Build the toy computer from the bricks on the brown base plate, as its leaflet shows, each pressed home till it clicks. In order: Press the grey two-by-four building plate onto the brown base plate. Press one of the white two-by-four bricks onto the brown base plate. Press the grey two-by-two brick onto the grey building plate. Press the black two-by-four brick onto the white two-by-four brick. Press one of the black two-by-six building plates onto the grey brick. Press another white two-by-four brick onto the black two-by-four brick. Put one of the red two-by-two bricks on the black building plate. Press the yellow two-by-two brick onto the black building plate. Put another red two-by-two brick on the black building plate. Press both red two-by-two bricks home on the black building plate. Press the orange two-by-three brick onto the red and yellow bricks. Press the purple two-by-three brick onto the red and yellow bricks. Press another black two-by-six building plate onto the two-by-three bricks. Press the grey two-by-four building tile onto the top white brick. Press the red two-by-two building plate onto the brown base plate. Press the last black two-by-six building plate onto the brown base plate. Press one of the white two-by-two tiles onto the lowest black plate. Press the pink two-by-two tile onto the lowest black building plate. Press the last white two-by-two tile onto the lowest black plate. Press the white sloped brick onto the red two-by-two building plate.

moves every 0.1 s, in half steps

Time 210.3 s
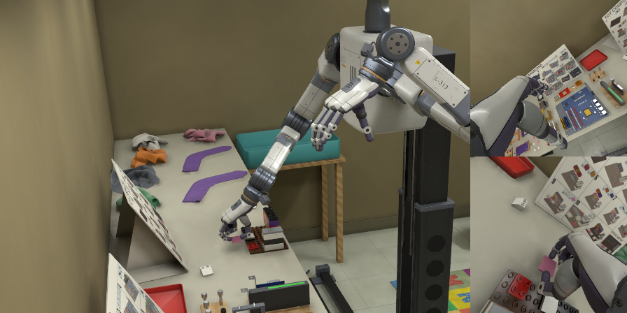C520 R487728691500600500402500480016t517525607i517567608m506545563r490543557l478542551e546655765 L552601553500600500599500517096t515512623i521394624m504394625r487393622l472396602e635607544

R543492595500506500500
R542496587
R536500574502504499500
R524510550502504499500
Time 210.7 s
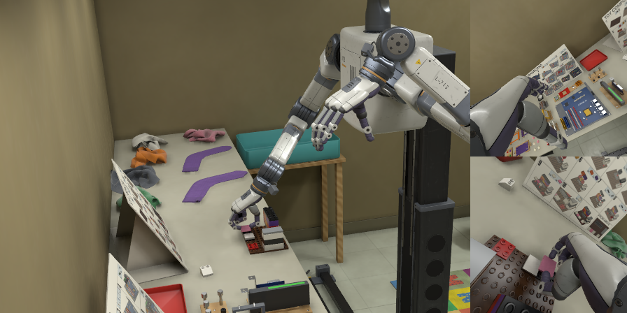C520 R494728707500600501401500483016t517525607i517567608m506545563r490543557l478542551e554649779 L552601553500600500599500517096t515512623i521394624m504394625r487393622l472396602e635607544

R511516525e507492515
R504516507
R500510500
hold
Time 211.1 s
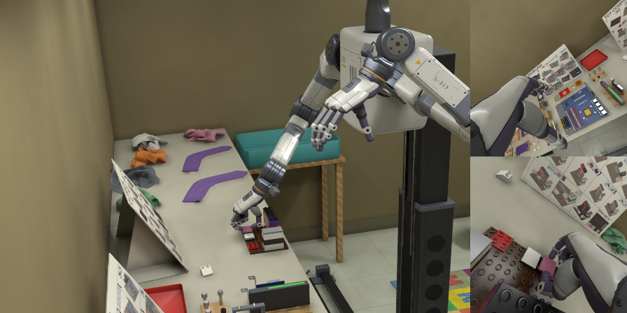C520 R495730709500600501401500484016t517525607i517567608m506545563r490543557l478542551e555649781 L552601553500600500599500517096t515512623i521394624m504394625r487393622l472396602e635607544

hold
R500500500
hold
R499502498
R499502496
R500504494
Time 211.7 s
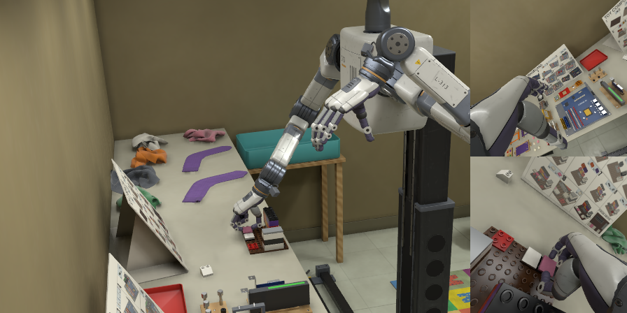C520 R495730708500600501401500484016t517525607i517567608m506545563r490543557l478542551e555649780 L552601553500600500599500517096t515512623i521394624m504394625r487393622l472396602e635607544

R502504496
R502506499
R500508500
hold
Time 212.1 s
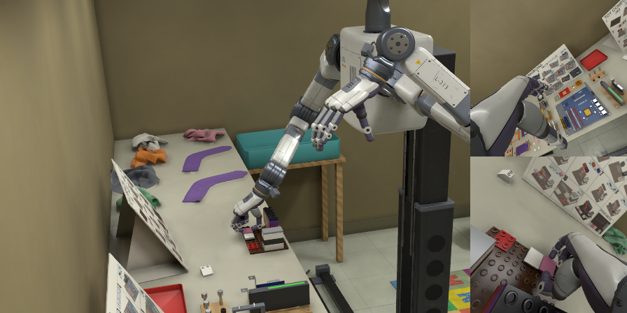C520 R495731708500600501401500484016t517525607i517567608m506545563r490543557l478542551e555650780 L552601553500600500599500517096t515512623i521394624m504394625r487393622l472396602e635607544

R501504502
hold
hold
R501506502
R501510502
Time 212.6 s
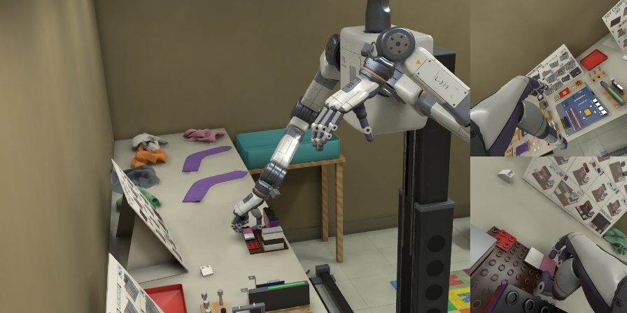C520 R495732708500600501401500484016t517525607i517567608m506545563r490543557l478542551e555650780 L552601553500600500599500517096t515512623i521394624m504394625r487393622l472396602e635607544

R503514503
R503516503499500498500
hold
R503512503
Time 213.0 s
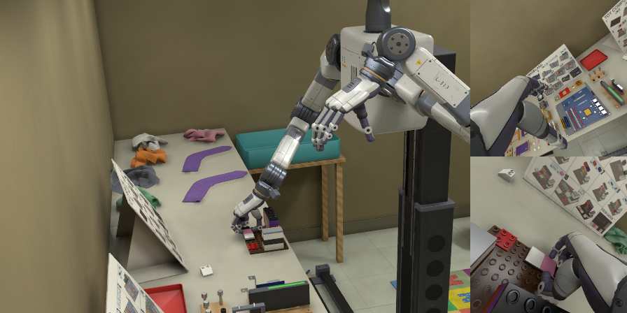C520 R495732708500600500401500484016t517525607i517567608m506545563r490543557l478542551e555650779 L552601553500600500599500517096t515512623i521394624m504394625r487393622l472396602e635607544

R503514503
R503516503
R503516503
R503516503
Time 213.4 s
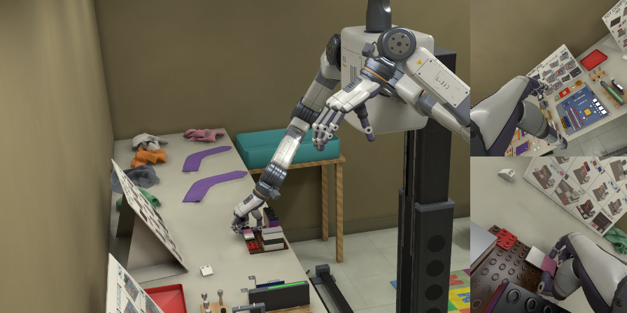C520 R495733708500600500401500484016t517525606i517567608m506545563r490543557l478542551e556650779 L552601553500600500599500517096t515512623i521394624m504394625r487393622l472396602e635607544

R503516503502500499500
hold
hold
R501506502t500506498i502491497
R500500500t500502499i501497499
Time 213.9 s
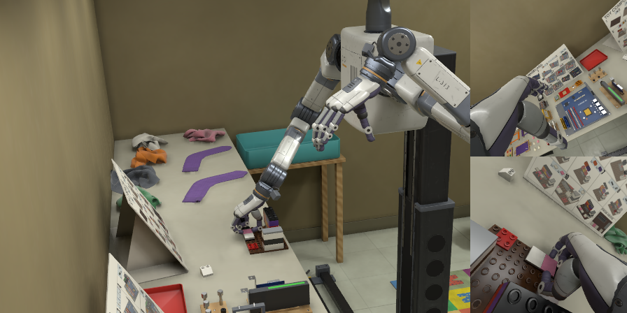C520 R495733708500600500401500484016t517525606i517567608m506545563r490543557l478542551e556650779 L552601553500600500599500517096t515512623i521394624m504394625r487393622l472396602e635607544

Rt500499500i500501500
R499498498t499496501i499503500
R499488498t499495500i499504500
R495480504500504500500
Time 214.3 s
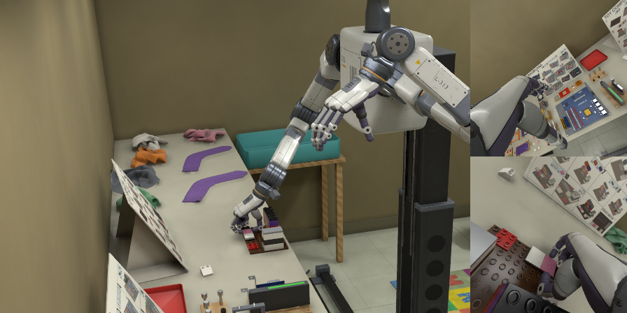C520 R495732708500600500401500484020t517522607i517570608m506545563r490543557l478542551e555650779 L552601553500600500599500517096t515512623i521394624m504394625r487393622l472396602e635607544

R487478524500510500500t500499499i500503500m500499504r500499502l501498502
R479484549500514500500m500498507r500497504l500499503
R472490578500516500500m500499508r500498506l500498505
R470496601500518500500m500500506r500500504e506460545
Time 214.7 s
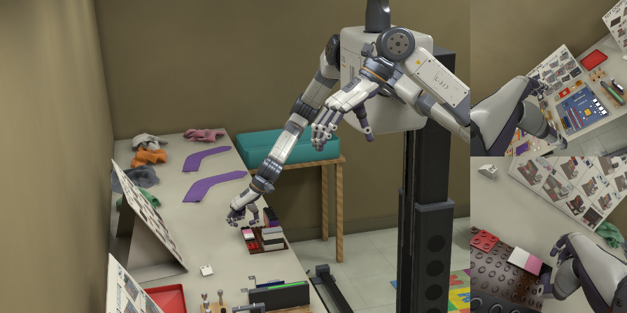C520 R492729716500600500400501492022t517521606i517573608m506543569r490540560l478540554e556647784 L552601553500600500599500517096t515512623i521394624m504394625r487393622l472396602e635607544

R467498614500520500500t500500501m500501504r500500503e506454547
R473498617500518500500r500500502l501500502e509454545
R496496613500518500500m500500502r500500502e521454547
R525496610500518500500r500500502l500500502e532452551
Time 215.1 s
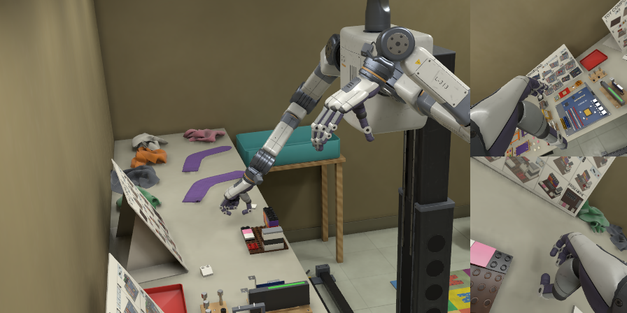C520 R487728738501600500400501504023t517521607i517573608m506544573r490540564l479540558e558638793 L552601553500600500599500517096t515512623i521394624m504394625r487393622l472396602e635607544

R546496608501518502500r500500502l500500502e541448552
R555498603500518500500e540448547
R552498592500518500500e535452539
R542500575500516500500e527460529
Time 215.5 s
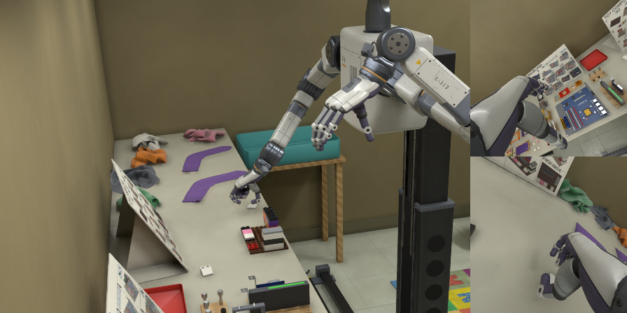C520 R497728758500600500401500517022t517521607i517573608m506543574r490540566l478540559e566628802 L552601553500600500599500517096t515512623i521394624m504394625r487393622l472396602e635607544

R527504551500514500500
R517510533500510500500
R507510515500506500500
hold
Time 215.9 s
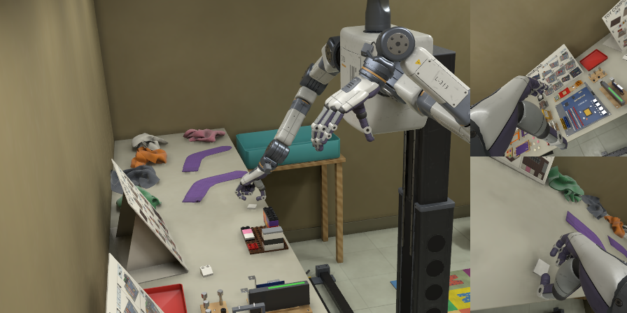C520 R501729766500600500403500524022t517521607i517573608m506543574r490540566l478540559e568625804 L552601553500600500599500517096t515512623i521394624m504394625r487393622l472396602e635607544

hold
R500500500
hold
R500506500t500498500i500502500
R500514500
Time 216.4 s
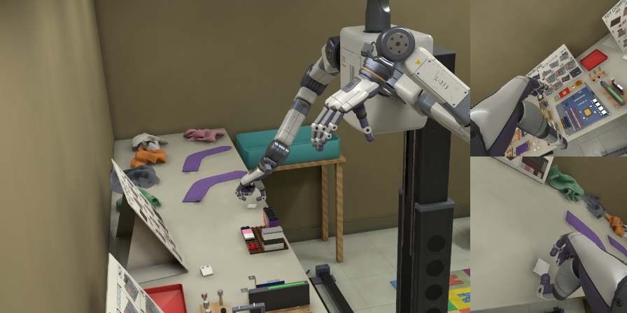C520 R501730766500600500403500524024t517520607i517574608m506543574r490540566l478540559e568625804 L552601553500600500599500517096t515512623i521394624m504394625r487393622l472396602e635607544

R502522499
R502526499
R502526499
R500520500
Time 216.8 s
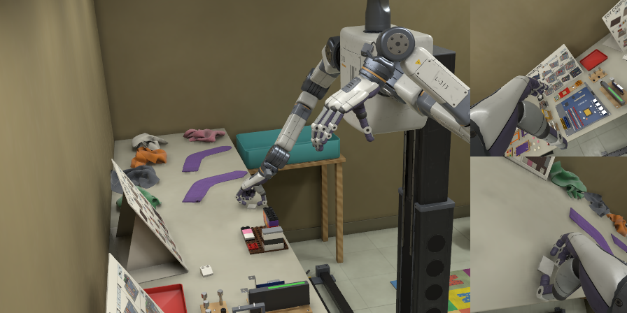C520 R501734766500600500403500524025t517519607i517575608m506543574r490540566l478540559e569629802 L552601553500600500599500517096t515512623i521394624m504394625r487393622l472396602e635607544

R500514500
R498506501
hold
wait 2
Rt500505500i500495500
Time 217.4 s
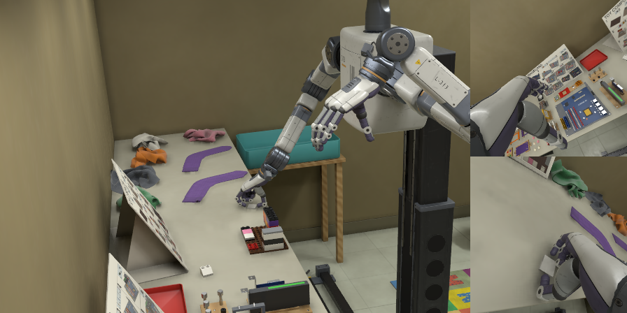C520 R501736766500600500403500524025t517519607i517575608m506543574r490540566l478540559e569630801 L552601553500600500599500517096t515512623i521394624m504394625r487393622l472396602e635607544

hold
Ri500495500
Ri500495500
Ri500495500
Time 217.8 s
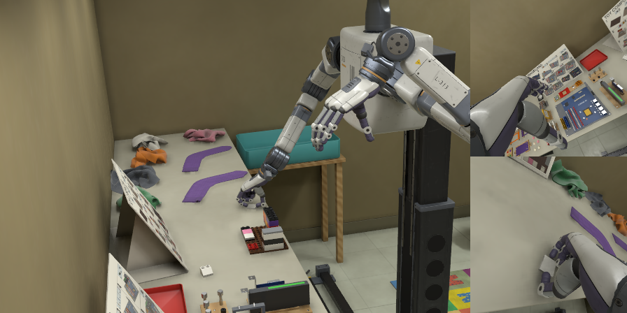C520 R501736766500600500403500524017t517524607i517569608m506543574r490540566l478540559e569630801 L552601553500600500599500517096t515512623i521394624m504394625r487393622l472396602e635607544

Rt501502500i501495500
Rt501503500i500499500
Rt500502499i500497499m500500499
Rt500503498i501496498m500500497r500500498l501500498
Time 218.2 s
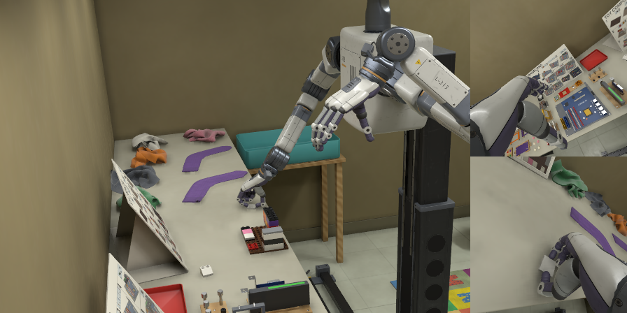C520 R501735766500600500403500524016t517524607i517567608m506543574r490540566l478540559e569630801 L552601553500600500599500517096t515512623i521394624m504394625r487393622l472396602e635607544

Rt500504498i501494498r500500497
Rt500505498m500500497l500500497
Ri501493497m500500497r500500497
R500496497502498499500t500506498i501492497m500500497r500500497l500500498
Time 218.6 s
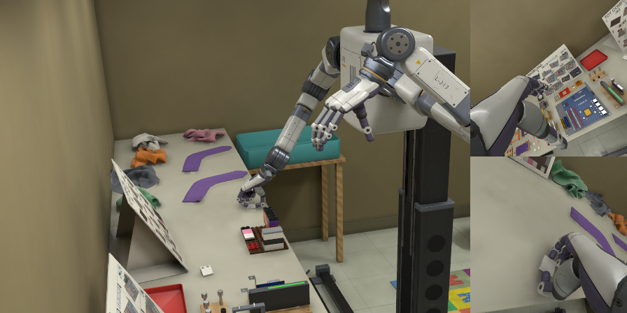C520 R501735766500600500403500524015t517525607i517567608m507543570r490540563l479540557e569630801 L552601553500600500599500517096t515512623i521394624m504394625r487393622l472396602e635607544

R499484493502496499500m500500497l500501498
R495476475500490500500t500507497i502491496m500500497r500501498l500501498
R492478450500484500500
R488484421500480500500t500509496i502490496m500501498r499501498l500501498
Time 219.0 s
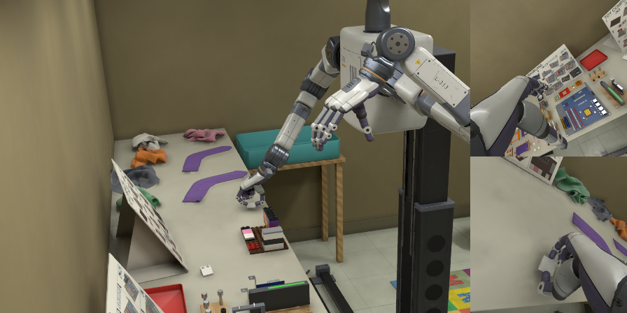C520 R500732761500600500402500518015t517525607i518566608m507543566r490541560l478541554e568629802 L552601553500600500599500517096t515512623i521394624m504394625r487393622l472396602e635607544

R486486399500478500500e478530477
R483486389500478500500t500510496i501489495m500501498r500501498l500501498e471536469
R484488385500478500500e470540465
R484488385500478500500m500501498r500501498l500500498e471542459
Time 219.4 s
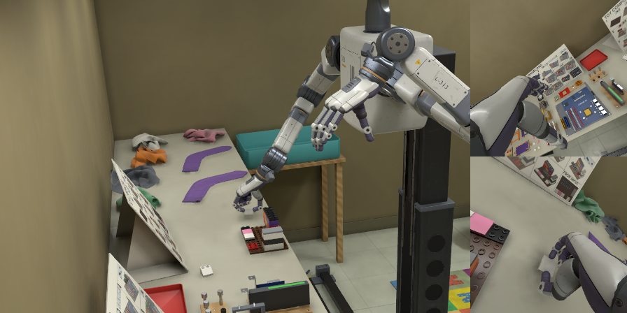C520 R497729741500600501400500503016t517525607i517567608m507545564r490542558l478542552e563636796 L552601553500600500599500517096t515512623i521394624m504394625r487393622l472396602e635607544

R486488387498478501500e468540456
R485490398498478501500
R486496415500480500500
R491504442500484500500
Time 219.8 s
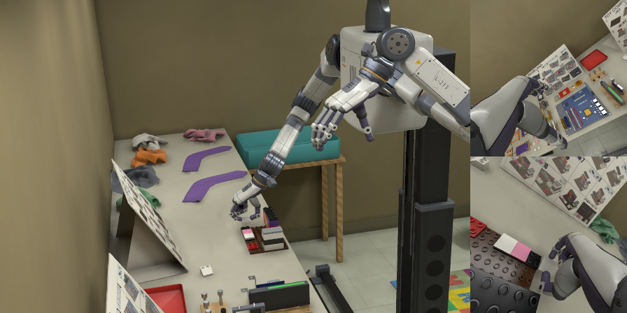C520 R494728721500600500401500488016t517525607i517567608m507545563r490542556l478542551e557643788 L552601553500600500599500517096t515512623i521394624m504394625r487393622l472396602e635607544

R496512470500490500500
R501516489
hold
hold
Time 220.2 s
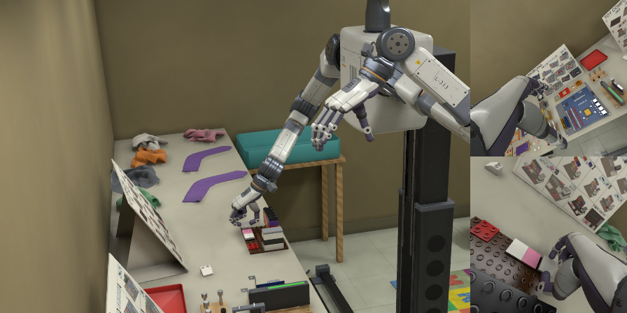C520 R494730717500600501401500484016t517525607i517567608m507545563r490542556l478542551e556645785 L552601553500600500599500517096t515512623i521394624m504394625r487393622l472396602e635607544

hold
R499502498
R500504497
R499504496
R502504496
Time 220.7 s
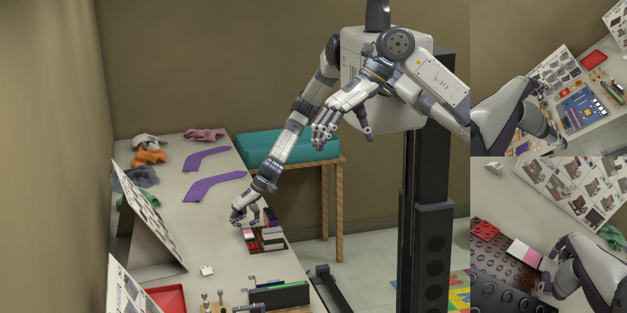C520 R494730716500600500401500484016t517525607i517567608m507545563r490542556l478542551e556646785 L552601553500600500599500517096t515512623i521394624m504394625r487393622l472396602e635607544

R500506497
R502508499
R501506502
hold
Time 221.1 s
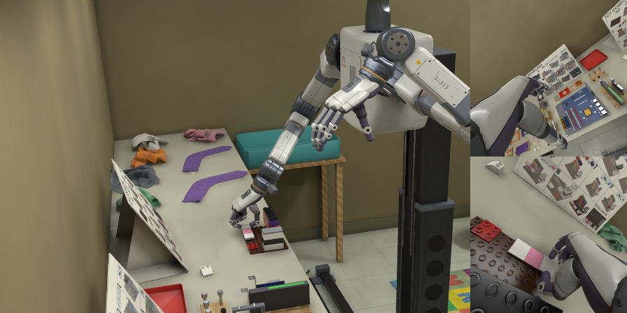C520 R494731716500600500401500484016t517525607i517567608m507545563r490542556l478542551e556646784 L552601553500600500599500517096t515512623i521394624m504394625r487393622l472396602e635607544

hold
R501506502
R501510502
R503514503
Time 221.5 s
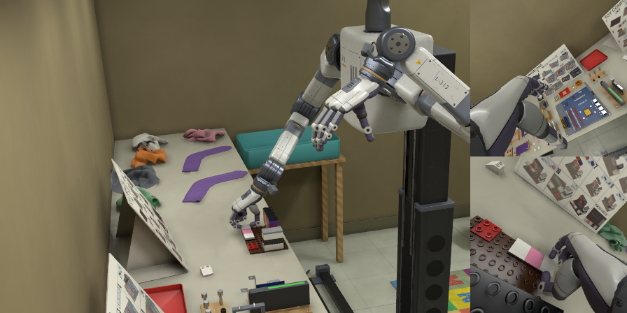C520 R494732716500600500401500484016t517525607i517567608m507545563r490542556l478542551e557646784 L552601553500600500599500517096t515512623i521394624m504394625r487393622l472396602e635607544

R503514503
R503514503
R503514503
R503516503
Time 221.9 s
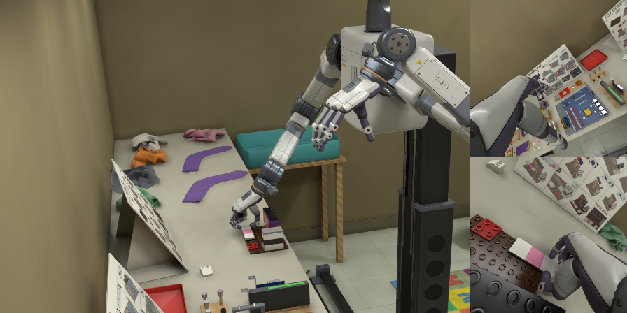C520 R494732716499600500401499484016t517525607i517567608m507545563r490542556l478542551e557647784 L552601553500600500599500517096t515512623i521394624m504394625r487393622l472396602e635607544

hold
R503516503
hold
R503518503
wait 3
R501508502t500505499i501494499
